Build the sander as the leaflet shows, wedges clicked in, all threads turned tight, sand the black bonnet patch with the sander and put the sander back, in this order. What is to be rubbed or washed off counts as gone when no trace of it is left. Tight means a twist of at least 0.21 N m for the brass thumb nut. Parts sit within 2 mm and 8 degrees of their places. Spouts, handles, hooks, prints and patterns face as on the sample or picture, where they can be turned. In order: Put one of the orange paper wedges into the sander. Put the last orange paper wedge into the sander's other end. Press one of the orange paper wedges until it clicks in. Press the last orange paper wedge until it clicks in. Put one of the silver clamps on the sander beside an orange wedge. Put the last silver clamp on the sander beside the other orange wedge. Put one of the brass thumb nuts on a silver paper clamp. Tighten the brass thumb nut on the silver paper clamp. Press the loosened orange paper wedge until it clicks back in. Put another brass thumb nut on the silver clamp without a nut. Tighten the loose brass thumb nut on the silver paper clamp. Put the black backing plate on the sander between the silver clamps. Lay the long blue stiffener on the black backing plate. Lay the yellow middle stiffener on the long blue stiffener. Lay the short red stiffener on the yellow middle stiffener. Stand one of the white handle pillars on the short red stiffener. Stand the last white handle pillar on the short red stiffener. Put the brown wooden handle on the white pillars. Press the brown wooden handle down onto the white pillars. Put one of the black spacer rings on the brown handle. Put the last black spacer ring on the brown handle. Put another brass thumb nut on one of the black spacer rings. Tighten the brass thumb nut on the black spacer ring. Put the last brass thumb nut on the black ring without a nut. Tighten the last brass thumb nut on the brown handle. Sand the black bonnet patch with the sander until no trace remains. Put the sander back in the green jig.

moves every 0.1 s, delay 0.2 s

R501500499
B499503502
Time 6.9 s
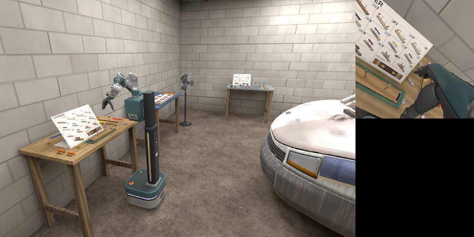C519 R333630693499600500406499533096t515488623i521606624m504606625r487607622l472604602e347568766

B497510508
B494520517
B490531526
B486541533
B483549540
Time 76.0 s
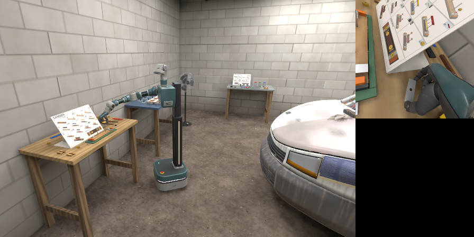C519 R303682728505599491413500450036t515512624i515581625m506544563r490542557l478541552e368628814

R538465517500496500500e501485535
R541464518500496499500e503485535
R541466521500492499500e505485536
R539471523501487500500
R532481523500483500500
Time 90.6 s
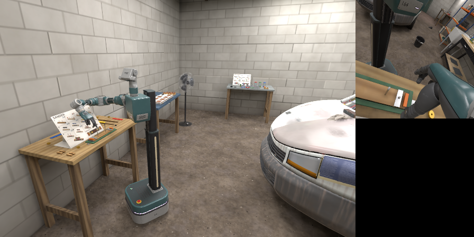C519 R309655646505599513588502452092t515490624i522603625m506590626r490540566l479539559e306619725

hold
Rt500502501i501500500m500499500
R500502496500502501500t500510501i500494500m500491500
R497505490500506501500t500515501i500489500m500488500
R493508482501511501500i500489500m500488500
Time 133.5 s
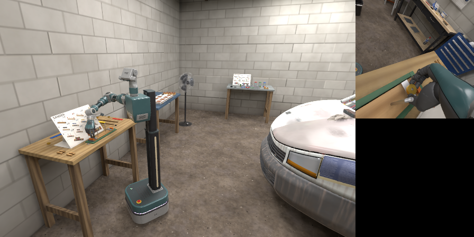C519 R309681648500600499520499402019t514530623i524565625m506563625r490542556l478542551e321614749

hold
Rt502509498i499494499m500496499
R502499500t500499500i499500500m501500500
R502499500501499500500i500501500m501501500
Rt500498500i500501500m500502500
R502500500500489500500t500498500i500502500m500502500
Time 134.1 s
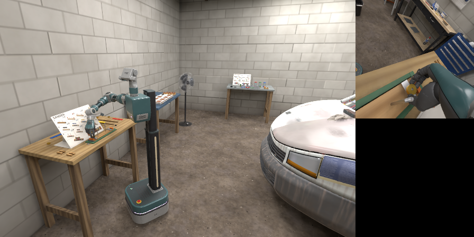C519 R309681648500600499520499402022t514528624i524566626m506564625r490543556l478542551e321614749

R502500500500471501500t500497500i500502500m500502500
R501500499500454501500i500502500m501502500
R502500498500445500500i500501499m501501499e474507463
R502499497499442499500
R502499498499441500500
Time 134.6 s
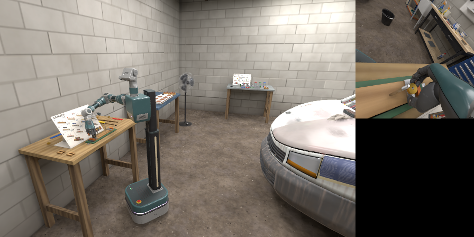C519 R309681648500600500560500420028t514525624i525569626m507568625r490543556l478542551e316616743

R502499499499441500500e477504451
R502500499500441501500i499500500m499501500r500498504l500499501
R502500499500441501500t501499501m499501501r500499504l501498505
R502500499500441501500r500498507l500498504e487499455
R502500500500448501500l501499506
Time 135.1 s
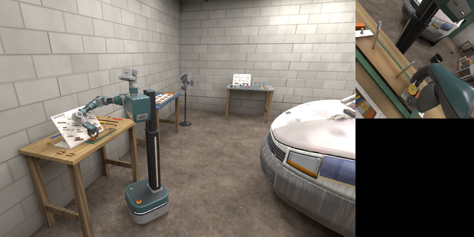C519 R310681648501600499600500509029t514525624i524570625m506568624r490542558l478541552e304619721

R502500500501468501500r500501503l501499504
R502500501r500500502
Rr500500502l500500502
R500500500500500501500l500500501
hold
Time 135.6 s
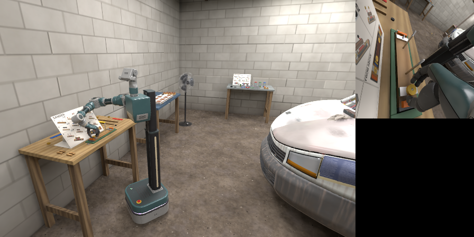C519 R310681648501600500578499562030t515524625i524570625m506569625r490541564l479539559e301618707

Rt500502500m500499500
R502499499t500506500i500497501m500495500
R502499499
Rt500506500i500495500m500495500
R502499499499501500500t500500499i500493500m500495500
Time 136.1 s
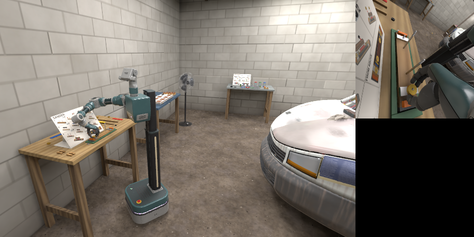C519 R310681647500600500578500563025t515528625i524568626m506566625r490541565l479539559e301618707

Ri500496500m501500500
R501500499500502500500t501509498i499496499m500497498
R501500499500516500500t502518496i499494498m500494497r500500497l500500498
R500500499500538500500t502518495i499493497l501500497
R500500501500554500500t502517495i499491497m500493497r500500497e510501539
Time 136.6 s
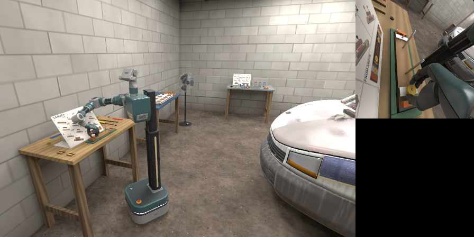C519 R310681647500600500580500560020t515529624i524565626m506563625r490541565l479539559e301618707

R500499501500559500500m499492497r500500497l501501497
R501499501500559500500t503519494i498490497m499491496
R501499501500559499500t504521493i498489497m499490496r500500497l500500498e520495548
R501500501500559499500l500500498
R501499501500559500500r500501497l500500498
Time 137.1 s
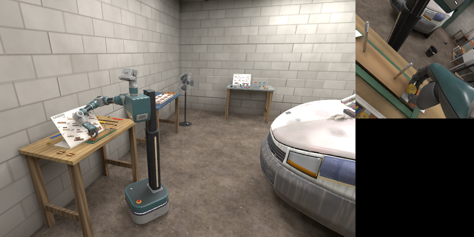C519 R309681647499600500596500473018t514531624i524565626m506563625r490541560l479540555e306619724

R502499501500556500500i498488496l500501498
R502500501500554500500
R502500500500543500500r499501498l500501499
R502499500499524500500
hold
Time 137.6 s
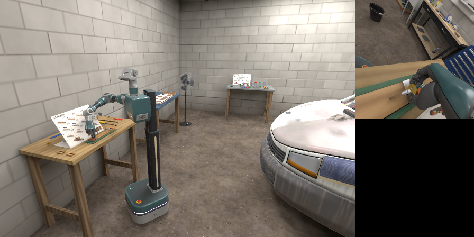C519 R309681648500600500533500406018t515531624i524565625m505563625r490542557l478541552e318616745

hold
Rt503517495i498491497m500493497r500501500
Rt501507498i499496499m500497499
R502500500501499501500t500499500i500501500m500501500r500499500
R501500500501496501500t500499500m500501500r500499500
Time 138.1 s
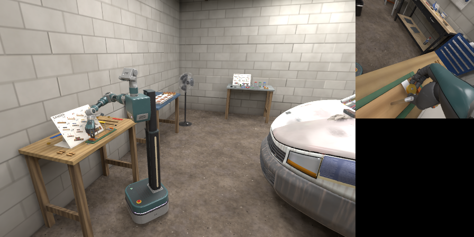C519 R309681648500600499521499402018t515531624i524565625m506563625r490543556l478541552e321615749

R501500499500480500500t500498500i500501500m500502500
R501500499500462500500t500498500i500502500m500502500e483504478
R502499498500449500500t500496500i500503500m500504500
R502499498499443500500i500503500
R502499498499441500500e474507455
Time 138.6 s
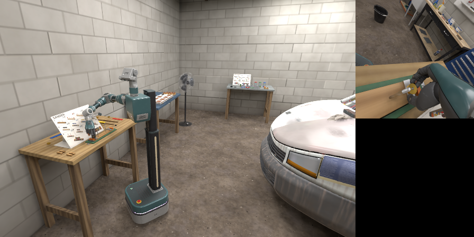C519 R309681648500600500553500415025t515528624i524569626m505566625r490542556l478541552e317616744

R502499499500441500500t500499500i500499500r500500503l500499502
R502499499500441501500r500499504l501498506
R503500499500441501500m501500500r500499507e482502451
R502500499500441501500l500500503
R502500500500441501500r500500504l500500502
